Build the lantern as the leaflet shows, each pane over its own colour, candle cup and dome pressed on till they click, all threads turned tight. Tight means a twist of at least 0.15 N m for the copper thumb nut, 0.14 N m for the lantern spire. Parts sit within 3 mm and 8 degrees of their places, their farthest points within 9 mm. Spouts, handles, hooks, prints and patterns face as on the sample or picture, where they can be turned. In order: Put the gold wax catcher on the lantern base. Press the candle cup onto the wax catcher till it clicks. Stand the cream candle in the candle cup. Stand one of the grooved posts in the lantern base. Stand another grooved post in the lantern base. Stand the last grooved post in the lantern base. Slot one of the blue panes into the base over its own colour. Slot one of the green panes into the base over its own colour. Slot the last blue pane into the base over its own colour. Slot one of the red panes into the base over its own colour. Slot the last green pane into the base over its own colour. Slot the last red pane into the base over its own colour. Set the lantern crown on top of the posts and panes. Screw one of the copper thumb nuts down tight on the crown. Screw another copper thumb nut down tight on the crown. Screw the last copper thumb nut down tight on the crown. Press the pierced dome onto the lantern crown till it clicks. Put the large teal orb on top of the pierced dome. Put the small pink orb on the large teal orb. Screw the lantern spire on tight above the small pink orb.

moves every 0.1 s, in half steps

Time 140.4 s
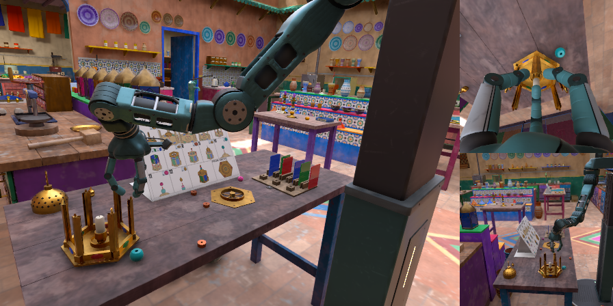C517 R440575414498600500478500402026t500479652i519511652m481511652e502519407

R503482500499504520500t500504500m504498500
R504474502499504528500t500502499i497498498m504498498
R510470505499506531500t500510496i488493494m512493494
R514468509498506534500t500501500i498499500m502499500
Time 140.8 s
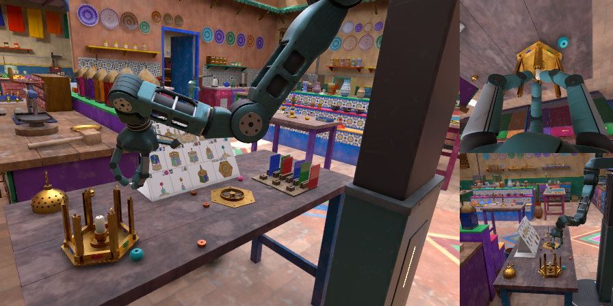C517 R441570415478598499475494403009t500486650i511506649m489506649e511526408

R519470512498506537500t500506498i492496497m508495497
R526474520500508535500t500496503i505503504m495503504
R548480538500514524500t500497502
R571488557502520514500i505503503m494503503
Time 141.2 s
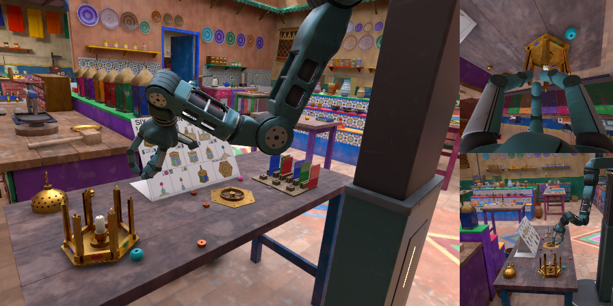C517 R448564421458591502470488406015t500484652i514508652m487508652e526533411

R582496569502522509500
R583502570503520506500
R583506570503520503500
R583506570503520497500
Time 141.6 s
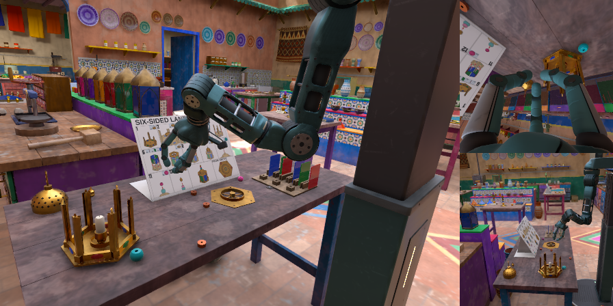C517 R466565436455589510456488411017t500483653i515508653m485509653e543537415

R582504569505520493500
R580504567505520490500
R582504569505520490500
R582504569503520489500
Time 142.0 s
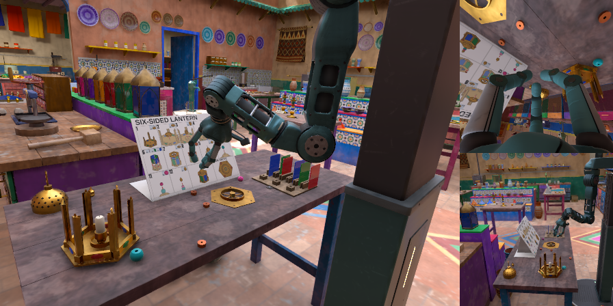C517 R484565451463591518443493418017t500483653i515508653m485509653e554538416

R582504569502520487500
R580504570499520484500
R580504570498520483500
R580504570498520483500
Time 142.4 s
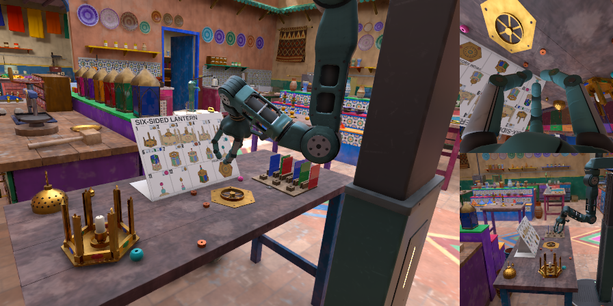C517 R501566466476595521432499427017t500483653i515508653m485509653e558537414

R582504572496520484500
R582504572495520486500
R580504573494518487500
R580504573491518487500
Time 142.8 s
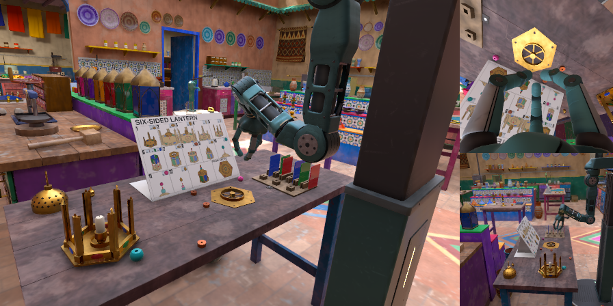C517 R519567481487597519422502437017t500483653i515508653m485509653e555537414

R580504573491518487500
R580504573492520488500
R580502573492520491500
R582502572492518494500
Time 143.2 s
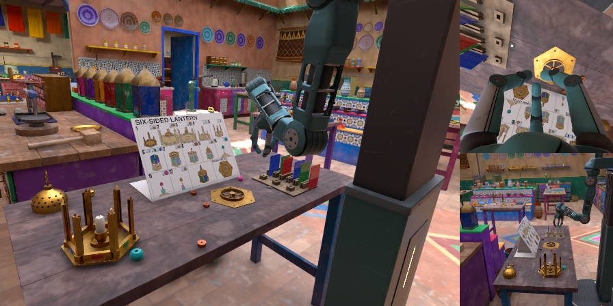C517 R537568496496599513414503448017t500483653i515508653m485509653e550537423

R583504573492518494500
R581504575493518495500
R581502575492518497500
R581502575493518498500
